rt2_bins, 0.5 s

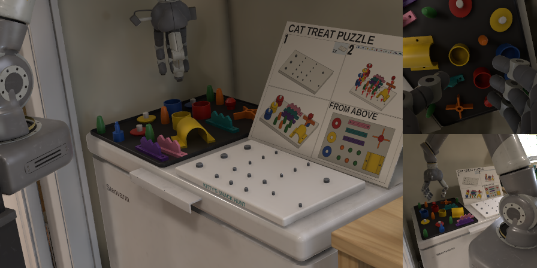R 604 -36 157, -1 0 -100, 73 68 -1, 59, tips 0 -42 176, 30 40 178, 0 40 178, -30 40 178. Base. Camera -755 -1031 591, 77 53 -35, 54 -84 -9

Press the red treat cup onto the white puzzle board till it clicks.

0 160 119 103 128 127 104 153 128 128 128 128 128 128 128 128 128 128 128 128 128 128 128
